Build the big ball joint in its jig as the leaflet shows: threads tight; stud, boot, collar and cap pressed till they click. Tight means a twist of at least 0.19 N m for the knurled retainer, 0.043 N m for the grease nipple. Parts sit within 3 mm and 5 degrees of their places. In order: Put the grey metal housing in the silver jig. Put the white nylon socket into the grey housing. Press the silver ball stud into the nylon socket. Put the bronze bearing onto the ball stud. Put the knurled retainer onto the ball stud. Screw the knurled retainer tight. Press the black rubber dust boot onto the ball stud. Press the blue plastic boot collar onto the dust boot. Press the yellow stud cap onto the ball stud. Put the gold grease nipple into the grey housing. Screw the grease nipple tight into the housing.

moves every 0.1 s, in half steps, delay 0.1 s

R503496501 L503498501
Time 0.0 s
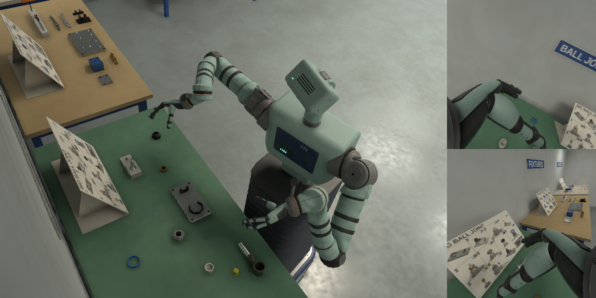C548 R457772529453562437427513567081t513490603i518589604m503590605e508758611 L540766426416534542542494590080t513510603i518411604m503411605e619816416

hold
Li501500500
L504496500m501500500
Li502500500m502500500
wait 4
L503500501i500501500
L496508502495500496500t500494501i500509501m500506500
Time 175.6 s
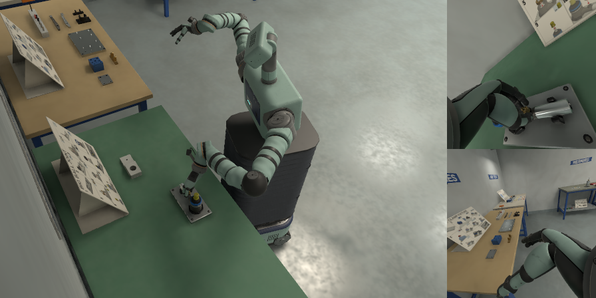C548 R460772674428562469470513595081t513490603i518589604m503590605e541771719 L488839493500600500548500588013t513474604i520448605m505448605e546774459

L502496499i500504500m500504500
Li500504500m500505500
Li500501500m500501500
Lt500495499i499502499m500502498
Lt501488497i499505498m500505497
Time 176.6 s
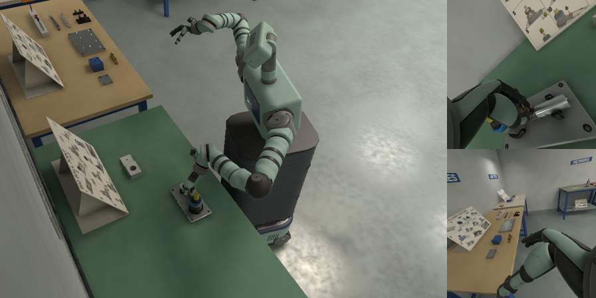C548 R460772674428562469470513595081t513490603i518589604m503590605e541771719 L488839493501600500567500574004t513471603i519452605m504455604e550775458

L503498501503604501500
L503498501503604501500
L503498501500602500500t499485495
L503498501501594502500
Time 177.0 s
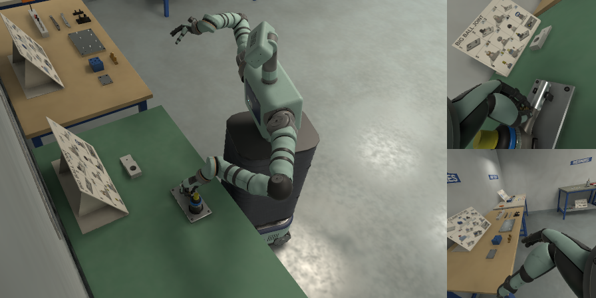C548 R461771674428562469470513595081t513490603i518589604m503590605e541771719 L488839493502600499600499505001t515469603i521454605m504456604e567770454

L503498501503584501500
L500496500501564502500
L498496501501534502500
L500496500501510502500t499492497i498505498m500504498
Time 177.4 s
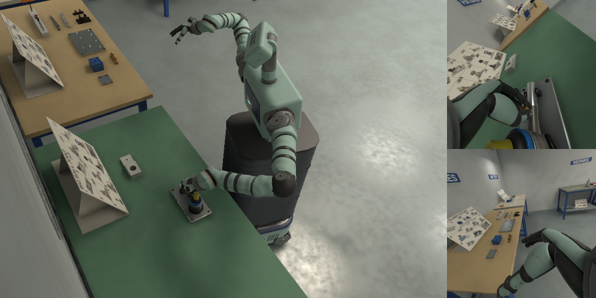C548 R460772674428562469470513595081t513490603i518589604m503590605e541771719 L488839493500600499588499452001t515469604i521454605m504456604e569766453

Lt500499500i500501500m500501500
Lt500501500i500499500m500499500
Lt500501500i500499500m500498500
L501498502t499501500i500498500m500497500
Lt500502500i500497500m500497500
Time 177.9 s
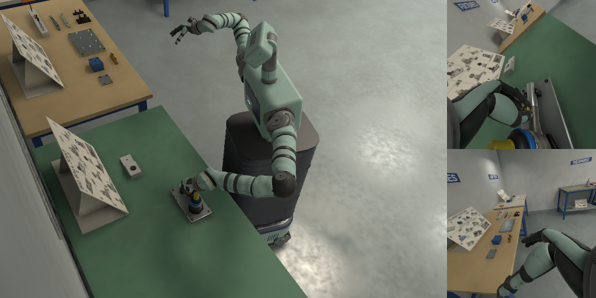C548 R460772674428562469470513595081t513490603i518589604m503590605e541771719 L488839493500600500587500451005t515472604i521452605m504454604e569767453

Lt499506500i500492500m500491501
Lt498507500m501489501
Lt498505500i499495500m501493501
Lt498501500
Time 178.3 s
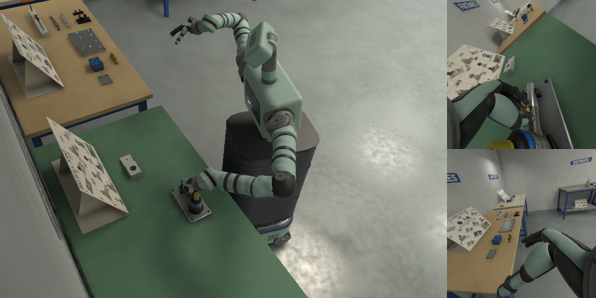C548 R460772674428562469470513595081t513490603i518589604m503590605e541771719 L488839493500600500587500451019t514477604i521445605m504445605e569767453

L502498499500484500500
L504498500499452498500
L504498503499430498500
L501496502500414500500
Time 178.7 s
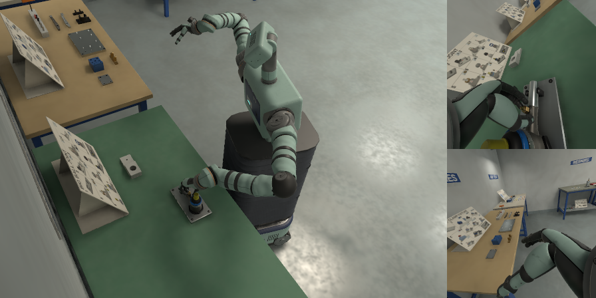C548 R460772674428562469470513595081t513490603i518589604m503590605e541771719 L489839493502600500596498473021t513477604i520444605m505444605e570766453

L500496500499402503500e464522505
L500496500499396503500
L500496500499396503500t500498500m500502500
L503498501498398501500t500497500m500501500e412522526
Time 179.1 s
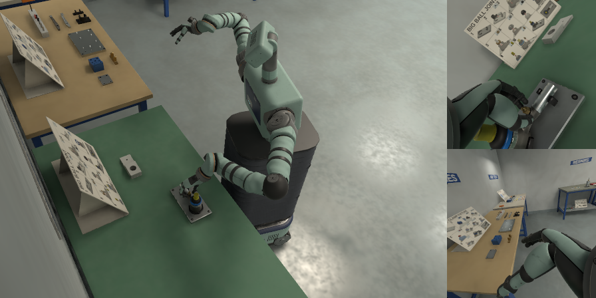C548 R460772674428562469470513595081t513490603i518589604m503590605e541770719 L488839493500600501589499545020t513477604i520444605m505444605e563771454

L503498501497400499500t501492499i499503500m500504499
L501496502496432497500t500499500i500502500m500501500
L501494502496474497500t500495499i500502500m500503499
Lt500502500m500500501
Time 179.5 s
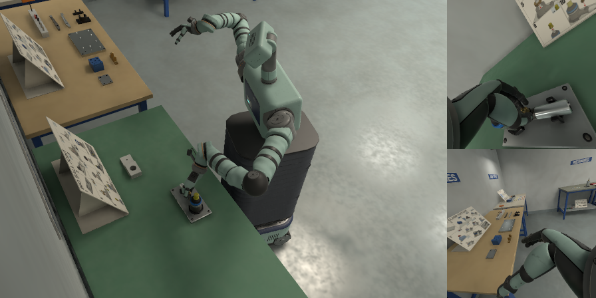C548 R460772674428562469470513595081t513490603i518589604m503590605e541771719 L488839493500600500549500587014t513474604i520446605m505446605e547774459

Lt500500501m500501500
Lt500502500i500504500m500504500
Lt500501500m500505500
Li500504500
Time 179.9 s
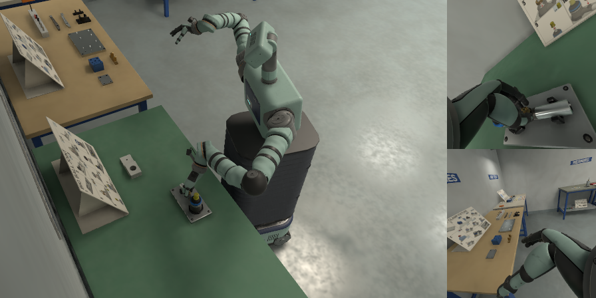C548 R460772674428562469470513595081t513490603i518589604m503590605e541771719 L488839493500600500548500588013t513474604i520448605m505449605e546773460

Li500504500m500505500
Li500504500m500505500
Li500504500m501500500
Li500505500m500499499
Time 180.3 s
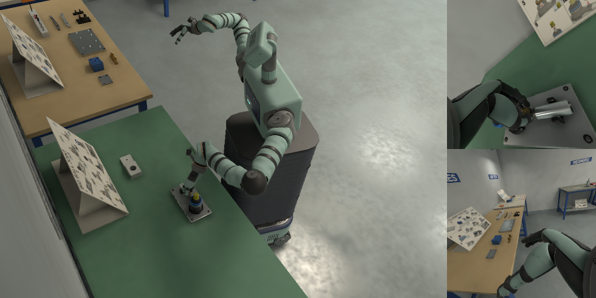C548 R460772674428562469470513595081t513490603i518589604m503590605e541771719 L488839493500600500548500588009t513475604i520453605m505453606e546773460

Lt500496499i499502499m500503498
Lt501490497i499504498m499507497
L503498501500504500500t501489497
L504498500500536500500t501489496i499506497m500507497
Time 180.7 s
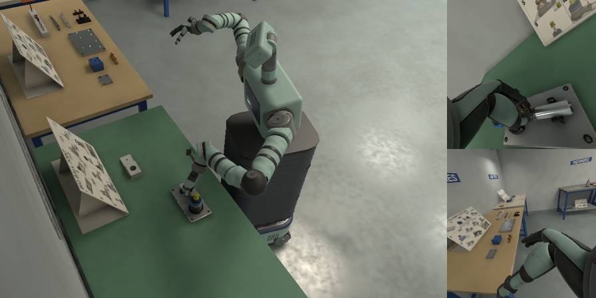C548 R460772674428562469470513595081t513490603i518589604m503590605e541771719 L488839493500600500549500587006t513473604i520454605m505453605e546773460

L504498500503576501500t501489497
L504498500503596501500t501488496i498506497m500507497
L503498501501604502500t500487496i498507498m499508497
L503498501500606500500t499486495i497508497m499508496e566470488
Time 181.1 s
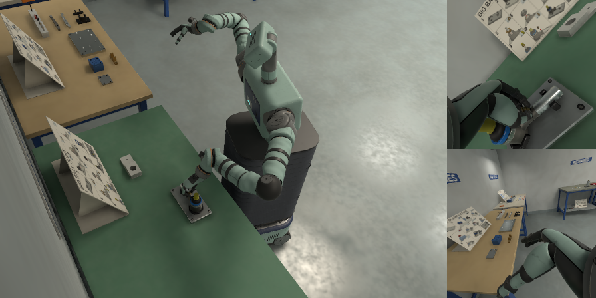C548 R461771674428562469470513595081t513490603i518589604m503590605e541771719 L488839493501600500588499547004t515471603i520454605m506455604e558773455

L503500501500604500500
L503500501501596502500t498485495i497510496m500508497
L503498501503586501500i498510496
L503498501503570501500
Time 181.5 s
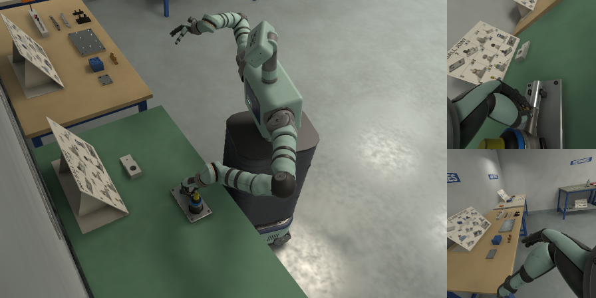C548 R460772674428562469470513595081t513490603i518589604m503590605e541770719 L488839493501600499596498474002t515470604i519454605m505456604e569767453

L501498502502540504500
Lt498490497i499507498m499505498
L503498501t499497499i500501499m500501499
Lt500500499i500499500m500499500
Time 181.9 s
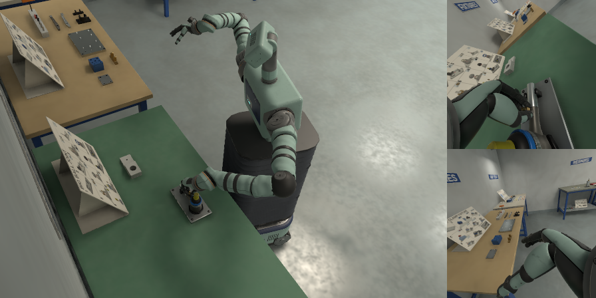C548 R460772674428562469470513595081t513490603i518589604m503590605e541770719 L488839493500600500587500450003t515471604i520454605m505456605e569766454

Lt500501500i500498500m500498500
Lt500502500i500498500m500498500
Lt500502500i500497500m500497500
Lt499507500i499492500m501489501
Lt498505500i499491500m501487501
Lt498503500i499494500m501487500
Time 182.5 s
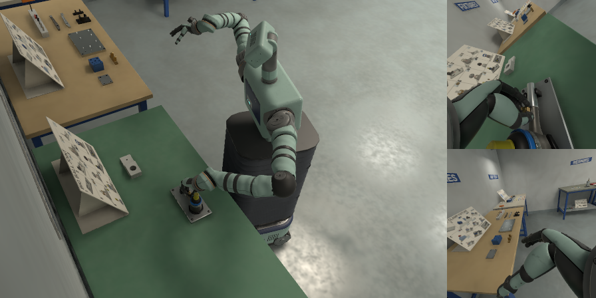C548 R460772674428562469470513595081t513490603i518589604m503590605e541770719 L488839493500600500587500451011t515475604i520449605m505452604e569766454

L503498501500488500500i500498500m500496500
L502498499499458498500m500501500
L503498501499434498500
L503496501500418500500
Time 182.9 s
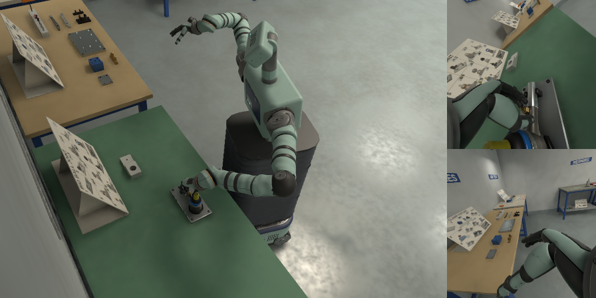C548 R460772674428562469470513595081t513490603i518589604m503590605e541770719 L488839493501600500593499464022t513478604i520443605m506442605e569766454

L502496499499404503500
L500496500499398503500e449524506
L500496500498396501500t500501500
L500496500497396499500t500500501
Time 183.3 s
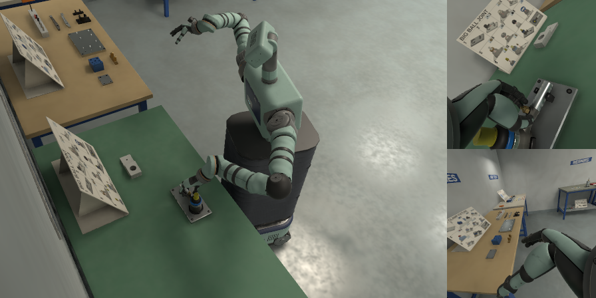C548 R461771674428562469470513595081t513490603i518589604m503590605e541771719 L488839493500600501595499532021t513478604i520444605m506444605e564770454

L501496502497396499500t500495499i500503499m499502499
L504496503497424499500t500498500i500503500m500502500
L503496501496468500500t500496499i500502500m500501500
Lt501491498i499504499m500504499
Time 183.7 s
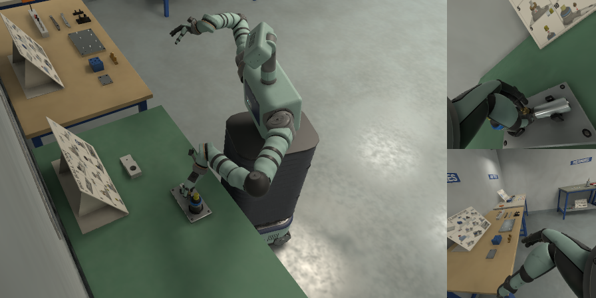C548 R460772674428562469470513595081t513490603i518589604m503590605e541771719 L488839493500600501551499586017t513475604i520446605m505445604e547773459

Lt500499500i500501500m500501500
Lt500496499i500502499m500503499
Lt500491497i500504499m500504499
Lt501485495i499507498m499506498
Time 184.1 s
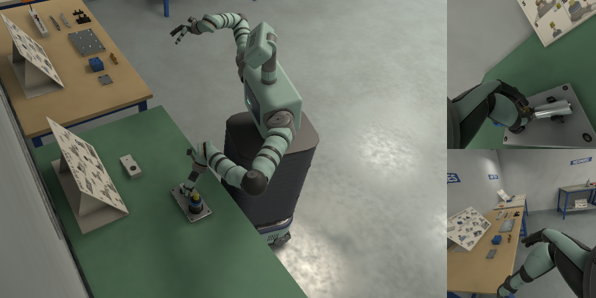C548 R460772674428562469470513595081t513490603i518589604m503590605e541771719 L488839493500600499548501587012t513473603i520448605m506447604e546774459

hold
Lt501487495i499506498m500505498
Lm500505498
L503498496502526499500t501487495i499506498
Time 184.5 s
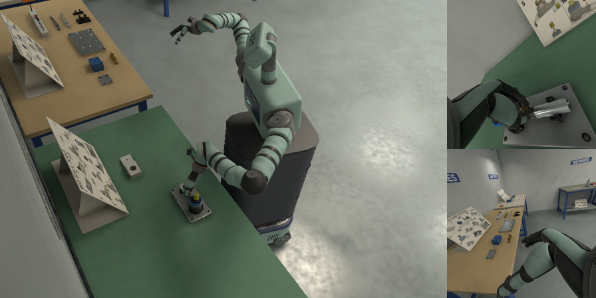C548 R460772674428562469470513595081t513490603i518589604m503590605e541771719 L488839494500600499549501587006t514469603i519451604m505450603e546774460

L504498498502568499500e560498477
L504498498500596500500m500505498
L504498498501604502500t500487495i499506498
L502498499503606501500m500506498
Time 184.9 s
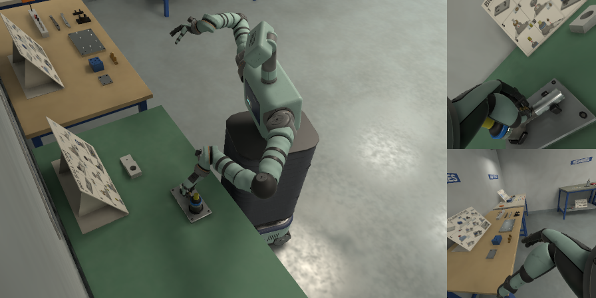C548 R460771674428562469470513595081t513490603i518589604m503590605e541771719 L488839494501600500581500559005t514469603i519452604m505451603e557773456

L502498499502606499500
L502498499501598502500
L502498499501588502500
L500498500501576502500
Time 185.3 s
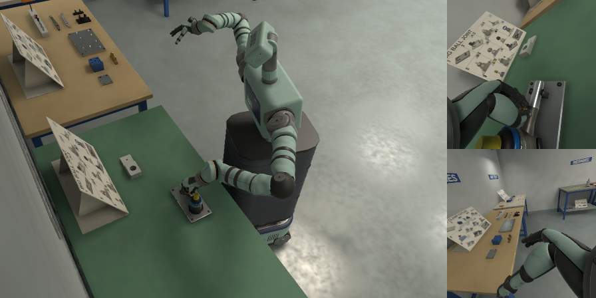C548 R460772674428562469470513595081t513490603i518589604m503590605e541770719 L488839493501600499599498485004t514468603i519452604m505451604e569767453

L498496501504546503500
L498496501504518503500t500490497i500504499m500504499
L500496500501504502500t500496499i500501500m500501500
Lt500500499i500499500m500499500
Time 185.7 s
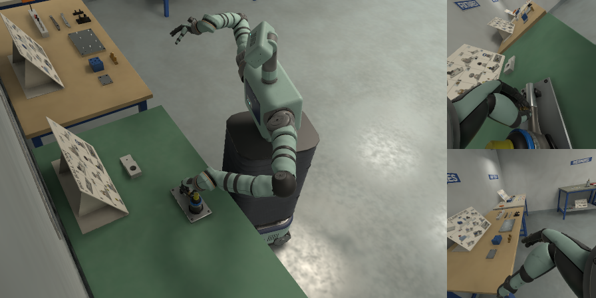C548 R460771674428562469470513595081t513490603i518589604m503590605e541770719 L488839493500600500587500451005t514469603i519452604m505451604e569766454

L501498502500498500500t500501500i500498500m500498500
Lt500501500i500498500m500498500
Lt500501500i500497500m500497500
Li500499500
